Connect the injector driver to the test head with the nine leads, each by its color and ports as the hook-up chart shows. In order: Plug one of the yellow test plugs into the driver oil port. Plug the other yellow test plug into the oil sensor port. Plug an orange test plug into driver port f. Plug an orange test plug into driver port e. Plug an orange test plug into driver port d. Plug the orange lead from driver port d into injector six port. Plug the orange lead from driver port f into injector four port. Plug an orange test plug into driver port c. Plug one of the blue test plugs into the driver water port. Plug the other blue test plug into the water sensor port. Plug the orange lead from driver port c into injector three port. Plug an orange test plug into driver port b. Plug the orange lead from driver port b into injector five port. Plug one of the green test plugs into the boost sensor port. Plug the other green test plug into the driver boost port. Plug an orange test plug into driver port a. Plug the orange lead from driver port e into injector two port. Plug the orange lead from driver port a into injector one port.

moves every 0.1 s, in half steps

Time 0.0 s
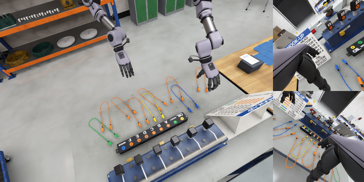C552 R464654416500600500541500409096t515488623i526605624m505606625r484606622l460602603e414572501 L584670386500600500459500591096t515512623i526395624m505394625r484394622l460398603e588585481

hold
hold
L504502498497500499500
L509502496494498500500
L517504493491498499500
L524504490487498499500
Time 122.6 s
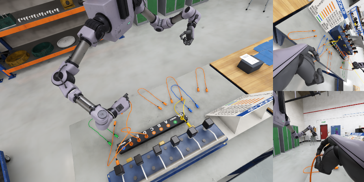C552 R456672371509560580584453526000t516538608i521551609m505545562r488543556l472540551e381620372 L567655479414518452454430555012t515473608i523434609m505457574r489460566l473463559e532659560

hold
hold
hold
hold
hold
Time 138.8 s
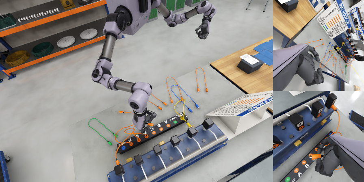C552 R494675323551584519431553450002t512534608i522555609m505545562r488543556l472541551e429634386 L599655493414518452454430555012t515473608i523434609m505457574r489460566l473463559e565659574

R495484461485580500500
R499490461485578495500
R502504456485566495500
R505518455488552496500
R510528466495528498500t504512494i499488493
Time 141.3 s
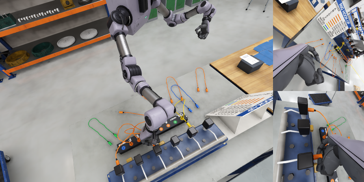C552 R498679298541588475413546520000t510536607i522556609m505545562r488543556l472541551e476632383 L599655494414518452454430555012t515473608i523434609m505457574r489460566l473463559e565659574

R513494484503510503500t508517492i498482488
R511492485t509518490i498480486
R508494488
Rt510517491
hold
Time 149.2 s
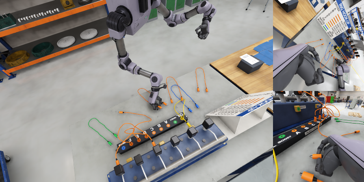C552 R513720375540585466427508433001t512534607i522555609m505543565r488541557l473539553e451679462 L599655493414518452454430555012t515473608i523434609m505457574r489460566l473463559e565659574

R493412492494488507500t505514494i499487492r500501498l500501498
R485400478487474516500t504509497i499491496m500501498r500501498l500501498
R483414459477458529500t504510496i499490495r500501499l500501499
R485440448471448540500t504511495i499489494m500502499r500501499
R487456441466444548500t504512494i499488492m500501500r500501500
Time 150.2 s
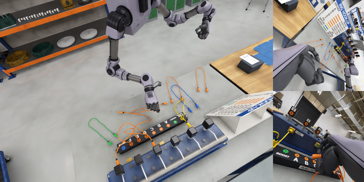C552 R505692350508584446517445418002t512533608i522555609m505545562r488543555l472540551e429674441 L599655493414519452454430555012t515473608i523434609m505457574r489460566l473463559e565659574

R489482451466456559500
R489484451466458559500
R489486451468460560500
R490490448466460561500
R488500444466462559500t504512495i499489493
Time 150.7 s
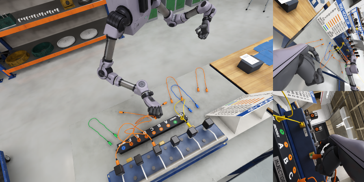C552 R502687336491561421574451454002t512533608i522555609m505545562r488543555l472540551e418664425 L599655493414518452454430555012t515473608i523434609m505457574r489460566l473463559e565659574

R487514441467464557500
R486538443475474545500
R487560451485484528500
R492560469
R496546484502500499500
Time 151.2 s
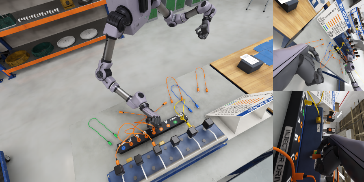C552 R499698323490544411592469474002t512533608i522555609m505545562r488543555l472540551e418659416 L599655493414519452454430555012t515473608i523434609m505457574r489460566l473463559e565659574

R500528494
R501514497t504508497i499492496
Rt504505498i500495497
hold
R500500500
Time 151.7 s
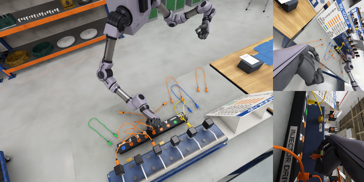C552 R499701323490545411591468474003t514532608i522556610m505545562r488543555l472540551e420660416 L599655493414518452454430555012t515473608i523434609m505457574r489460566l473463559e565659574

hold
Rt502507497i500493496
hold
R500502500
R500510500505500502500
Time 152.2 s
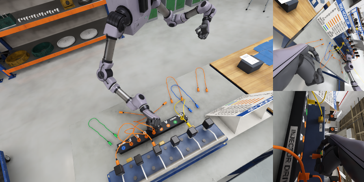C552 R499701323490545411591468474003t514532608i522556610m505545562r488543555l472540551e420661416 L599655493414518452454430555012t515473608i523434609m505457574r489460566l473463559e565659574

R500518500509500507500t501508497
R501522502511500511500
R501522502510500509500
R501518502
R500514500502500499500t503508497i500491496
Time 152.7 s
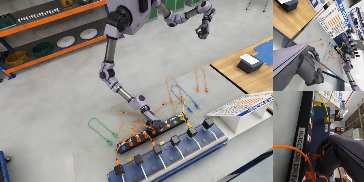C552 R499707323487551415593476471003t513533608i522556610m505545562r488543555l472540551e423663418 L599655493414519452454430555012t515473608i523434609m505457574r489460566l473463559e565659574

R498512501499500492500t503510496i499490494
R496514502496500484500
R494516502497500482500t503511495i499489493
R494518502497498482500t504513494i499488492
R495522504499498481500t505515493i499486491
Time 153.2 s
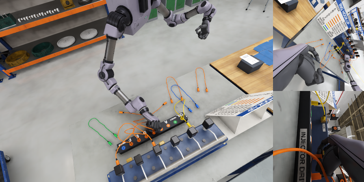C552 R499709323495550413588462473002t511534607i522555609m505545562r488543555l472540551e422661416 L599655493414518452454430555012t515473608i523434609m505457574r489460566l473463559e565659574

R493524505499500481500t506517493i499484490
R493524505498500486500t508518492i499483489
R494522507499500492500t508519490i498481487
R493518505t508519490
hold
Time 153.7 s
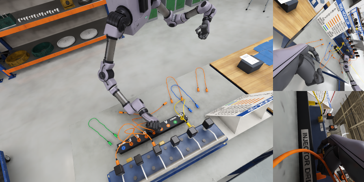C552 R499711323500548412584453474000t509536606i522555609m505545562r488543556l472540551e422661416 L599655493414518452454430555012t515473608i523434609m505457574r489460566l473463559e565659574

hold
R497508503505500517500t509518491
R501500502508500531500t508512495i499487492m500499503r500499502l500499502
R502494499508500536500t505501500i500500498m500498507r500497506l500499504
R502494499503500524500t504493501i501509500m500499507r500498506l501498508
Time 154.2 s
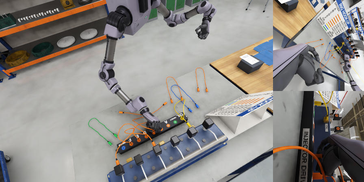C552 R499710323490552415591471472001t512534608i522557609m505544567r488541559l473539553e423662417 L599655493414518452454430555012t515473608i523434609m505457574r489460566l473463559e565659574

Rt504492501i501510500m500499508r500497507
R502496499499500503500t505492501i501510501m500500506r500499506
Rt502496501i500504501r500500504l500500502
Rt501499500
Ri500499500
R501498502t500501500 L501502502
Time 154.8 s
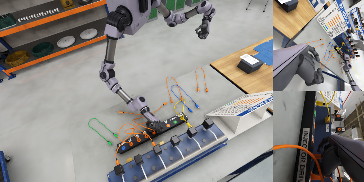C552 R499710323489551415592473472014t516526608i523566610m505543574r489540566l473538560e423663418 L599655493414519452454430555012t515473608i523434609m505457574r489460566l473463559e565659574

R503482514 L503514518510496503500
R504462526 L505530539520492507500
R505428528502500499500 L507550566531486513500
R506400521504502494500 L510562582539482517500
R519410520519512477500 L510566589544478517500
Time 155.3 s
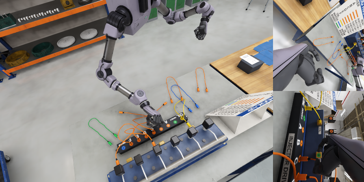C552 R500695328490553416591472471013t516527608i523566610m505543574r489540566l473538560e417660419 L601665506417522448457417534012t515473608i523434609m505457574r489460566l473463559e563656584

R532440521539522458500 L510566589544478517500
R544462528553528449500 L512566594544476517500
R548472528556528447500 L510564593542474518500
R551480529561524454500 L506554578536478514500
R552484533566522460500 L504540557528482510500
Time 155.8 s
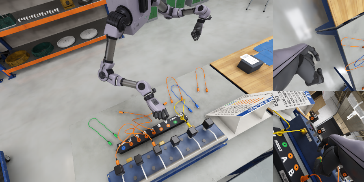C552 R512686337505587451566460436013t516527608i523566610m505543574r489540566l473538560e423662416 L603682529425530440468405492012t515473608i523434609m505457574r489460566l473463559e559651598

R556484538571518467500 L503522529515490505500
R561484544575514472500
R562480552578508479500
R560476564580504485500
R558468578580498489500 L500498500500500500500
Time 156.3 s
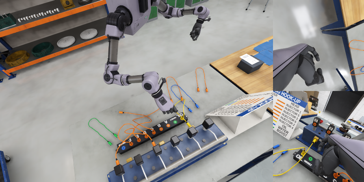C552 R528682353524596515552501414013t516527608i523566610m505543574r489540566l473538560e435660406 L604685533427532439471406484012t515473608i523434609m505457574r489460566l473463559e558650599

R553462589577492493500
R547456595574488496500
R542454597568484498500
R538452599566482497500
R535450602566480497500
